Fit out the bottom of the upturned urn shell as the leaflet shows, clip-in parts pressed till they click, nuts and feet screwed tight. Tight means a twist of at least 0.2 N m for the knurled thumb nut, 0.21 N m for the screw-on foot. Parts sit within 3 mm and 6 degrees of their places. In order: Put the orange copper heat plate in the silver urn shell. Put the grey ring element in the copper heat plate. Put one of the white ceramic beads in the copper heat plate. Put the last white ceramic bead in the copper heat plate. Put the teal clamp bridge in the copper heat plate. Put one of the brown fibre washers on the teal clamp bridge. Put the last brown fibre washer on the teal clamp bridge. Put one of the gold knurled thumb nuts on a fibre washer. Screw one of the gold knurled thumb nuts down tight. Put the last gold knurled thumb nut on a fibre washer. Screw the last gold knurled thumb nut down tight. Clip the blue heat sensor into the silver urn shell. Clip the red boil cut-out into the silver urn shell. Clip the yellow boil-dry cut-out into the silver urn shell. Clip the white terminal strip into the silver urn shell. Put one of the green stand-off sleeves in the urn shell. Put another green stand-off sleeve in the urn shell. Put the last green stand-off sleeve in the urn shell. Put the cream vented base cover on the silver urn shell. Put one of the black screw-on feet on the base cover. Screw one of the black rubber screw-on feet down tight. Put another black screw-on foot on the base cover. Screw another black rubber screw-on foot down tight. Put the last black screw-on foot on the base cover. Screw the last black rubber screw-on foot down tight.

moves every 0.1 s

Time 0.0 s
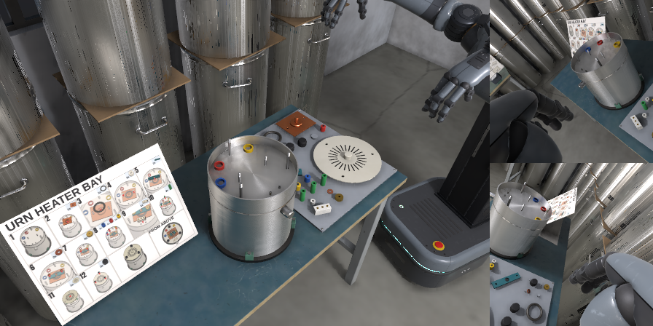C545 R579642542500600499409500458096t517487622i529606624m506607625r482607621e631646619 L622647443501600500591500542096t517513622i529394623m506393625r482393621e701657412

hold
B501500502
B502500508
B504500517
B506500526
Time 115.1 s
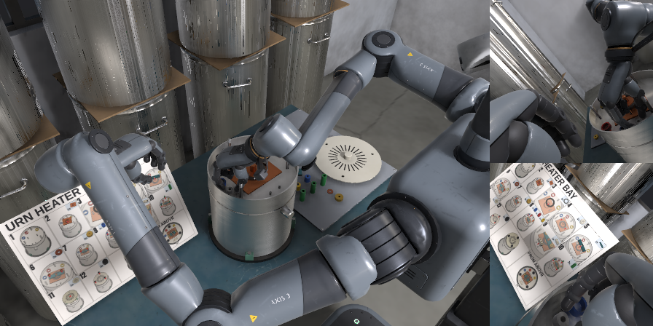C545 R492693418498600501407497537010t517528624i525564625m506544575r487540567e584630471 L452660400518594529450535420020t517471623i525435625m506435624r486434621e488666321

Rt500505500i499495500
Ri499494500
Rt500505500i499494500
R500502501t500503500
Rt501504499i500496498m500500499
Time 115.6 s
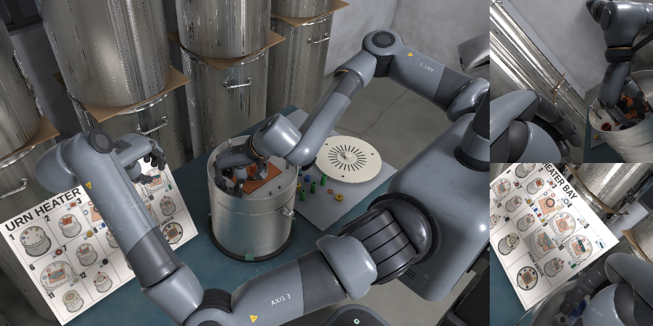C545 R492692418498600501407497537004t517532624i525559626m506544575r487540567e584630471 L452660400518594529450535420020t517471623i525435625m506435624r486434621e488666321

R500501501t501508497i499493496m500500497r500500497
Rt501510497i499491496
R500501500t501510497m500500497r500500497
Rm500500497r500500497
Rm500500497r500500497
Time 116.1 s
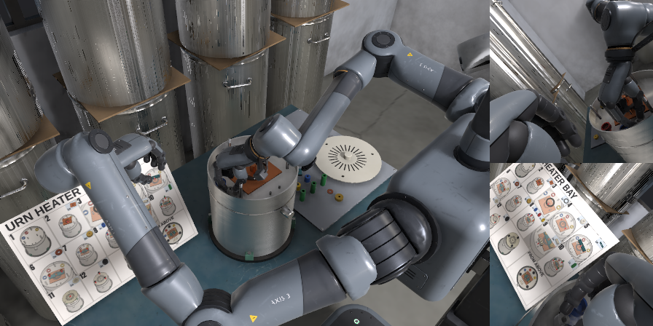C545 R492693418498600501407498537001t515533623i525558625m506544571r487540562e584630471 L452660400518594529450535420020t517471623i525435625m506435624r486434621e488666321

Rm500500497r500500497
hold
R500500500t503508498m500500497r500500497
R500497500
R500495501
Rm500500497r500501498
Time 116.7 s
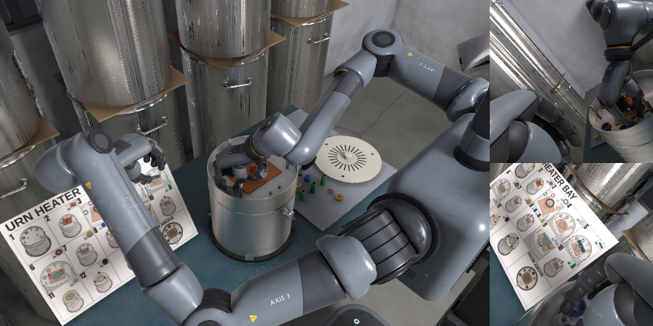C545 R492692418498600501407498537002t516533623i525558625m506544566r487540558e584630471 L452660400518594529450535420020t517471623i525435625m506435624r486434621e488666321

hold
hold
R501491500i499491497m500501499r500502499
R501483501
R503482503500501500500
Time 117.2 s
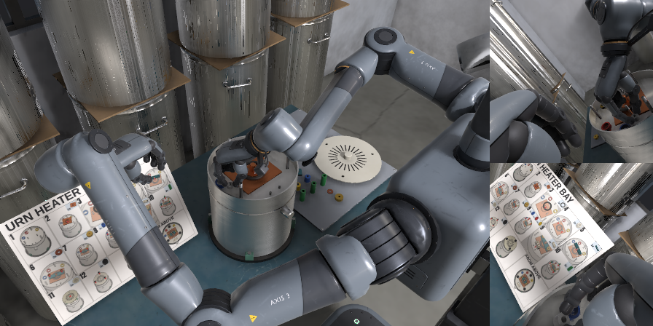C545 R492688419498600501407497537002t516533623i525558625m506545564r486543556e585628471 L452660400518594529450535420020t517471623i525435625m506435624r486434621e488666321

R504484504500503500500
R504489505500508500500
R504494505500514500500
R504497505500517500500e494494493
R505498506501518500500
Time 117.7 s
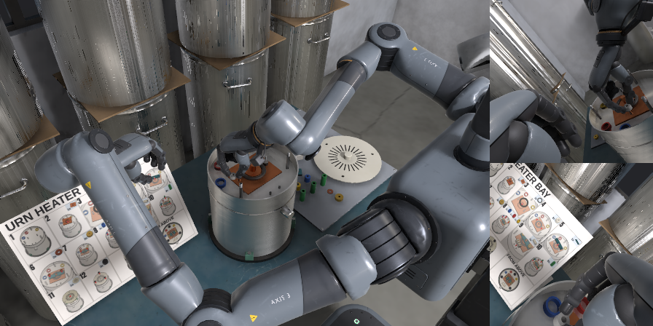C545 R495683422497600501416497554002t516533623i525558625m506545564r486543556e585625470 L452660400518594529450535420020t517471623i525435625m506435624r486434621e488666321

R506499508501518500500
R506499508500518500500
R506499508500518499500t504509498
R506499507501517499500
R504499505501513500500
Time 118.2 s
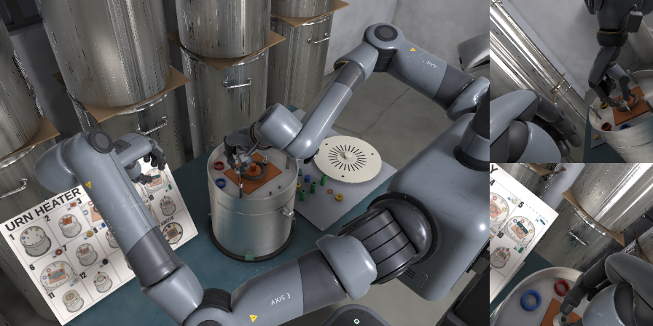C545 R498682426499600502439497580002t516533623i525558625m506545564r486543556e582624467 L452660400518594529450535420020t517471623i525435625m506435624r486434621e488666321

R503499503500508500500
R502499502500504500500
hold
hold
hold
R500501500
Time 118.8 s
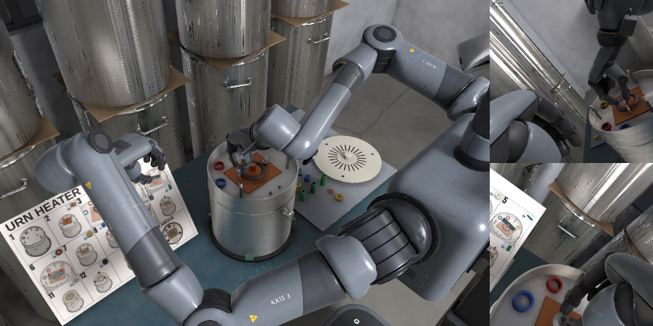C545 R499682427498600503446497584002t517533623i525558625m506545564r486543556e581624467 L452660400518594529450535420020t517471623i525435625m506435624r486434621e488666321

R500504500
R501506500
R501506500
R501505500
R500505500
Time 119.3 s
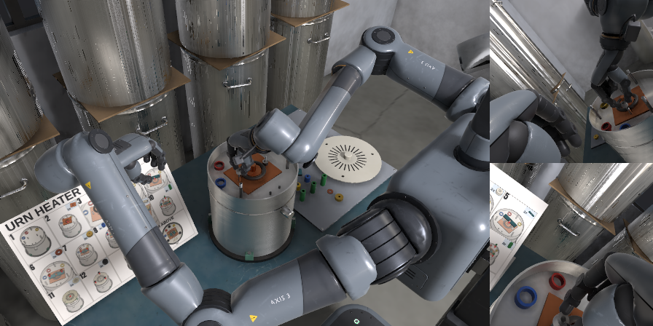C545 R499685427498600502446497584002t517533623i525558625m506545564r486543556e581626467 L452660400518594529450535420020t517471623i525435625m506435624r486434621e488666321

R500506500e499500499
R500506500e499500499
R500505500e499501499
R500505500
R500505500
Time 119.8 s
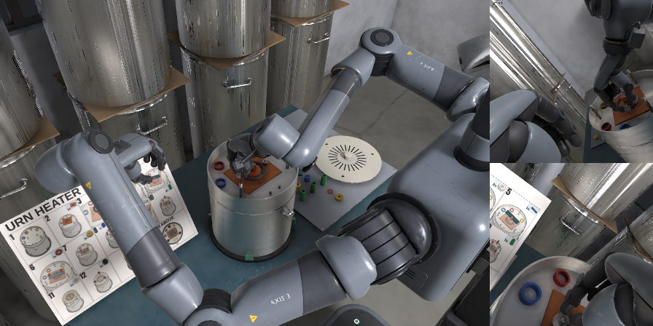C545 R499688427498600503446497584002t517533623i525558625m506545564r486543556e581626467 L452660400518594529450535420020t517471623i525435625m506435624r486434621e488667321

R500505500
R501507500
R500499500
R500498500
hold
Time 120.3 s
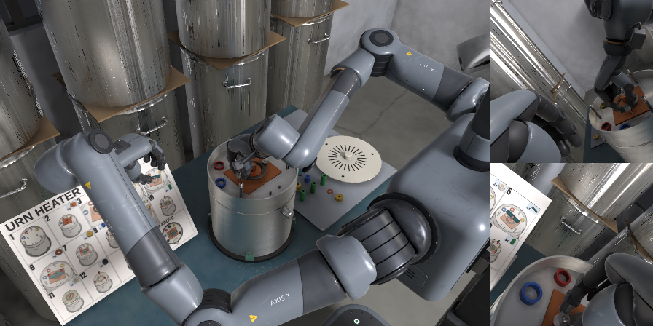C545 R499688427499600502446497584002t517533624i525558625m506545564r486543556e580627467 L452660400518594529450535420020t517471623i525435625m506435624r486434621e488667321

hold
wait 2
R500501500
R501504500
R501506500
R500507500
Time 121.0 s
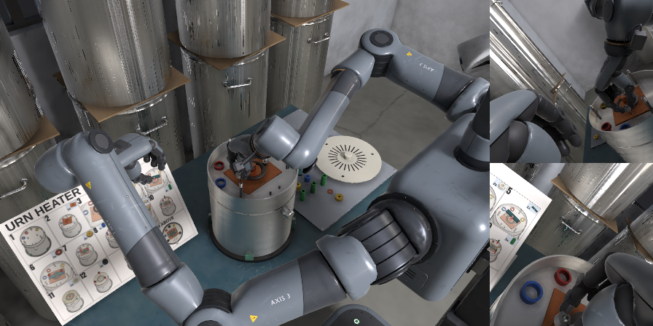C545 R499689427498600503446497584002t517533623i525558625m506545564r486543556e580627467 L452660400518594529450535420020t517471623i525435625m506435624r486434621e488666321

R500500500500500500500
Rt501508497
R501497500500500500500
hold
hold
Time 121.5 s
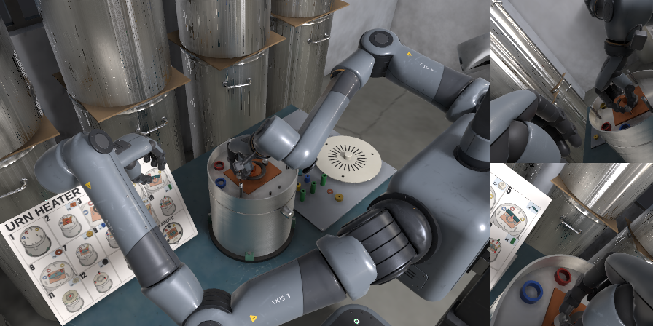C545 R499689427498600503446497584000t517534623i524558624m506545564r486543556e580627467 L452660400518594529450535420020t517471623i525435625m506435624r486434621e488667321

R500500500
hold
R500500500
hold
R500503501
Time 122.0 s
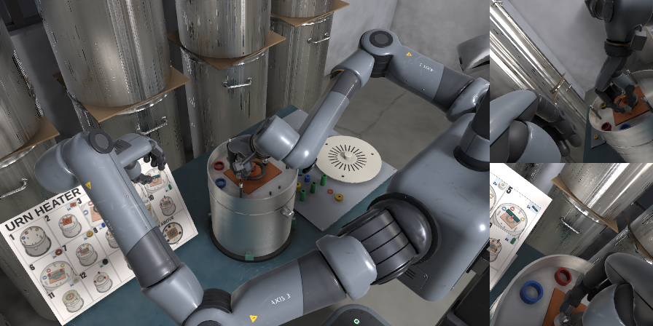C545 R499689427498600502446497584002t516533623i524558625m506545564r486543556e580627467 L452660400518594529450535420020t517471623i525435625m506435624r486434621e488667321

R500505501
R500505500
R500505500
R500505500
R500505500
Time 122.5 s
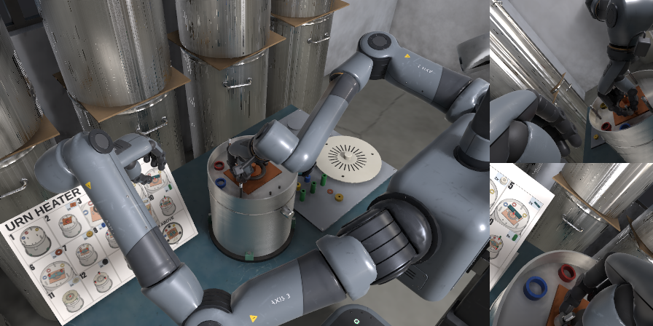C545 R499692427498600502446497584002t516533623i524558625m506545564r486543556e580629467 L452660400518594529450535420020t517471623i525435625m506435624r486434621e488667321

R500505500
hold
hold
R500500501
hold
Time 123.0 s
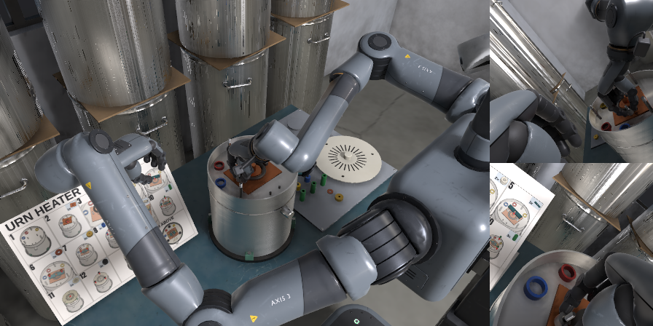C545 R499692427498600502446497584002t516533623i524558625m506545564r486543556e580629467 L452660400518594529450535420020t517471623i525435625m506435624r486434621e488667321

hold
hold
hold
hold
Rt502505499i500496499
Rt500501500i500500501
